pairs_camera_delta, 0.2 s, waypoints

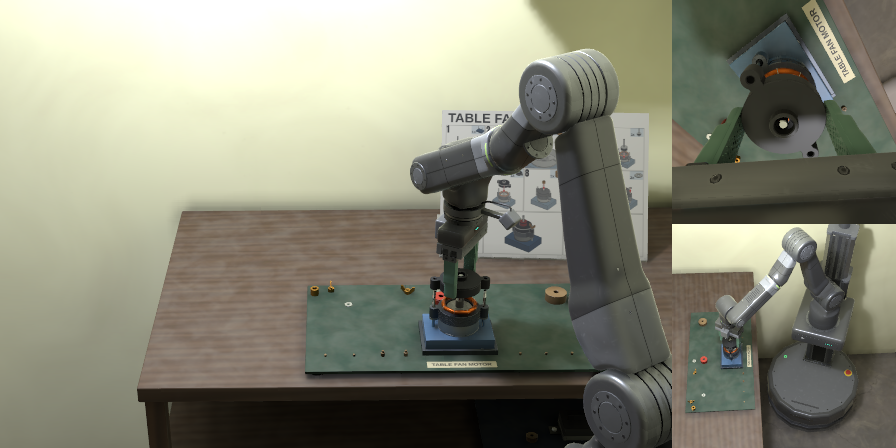R 215 97 1937, 0 89 46, -49 41 -77, 71. Camera 1965, 0 -89 -46

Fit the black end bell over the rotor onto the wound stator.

position x=+0 y=+9 z=+5 grip=-10
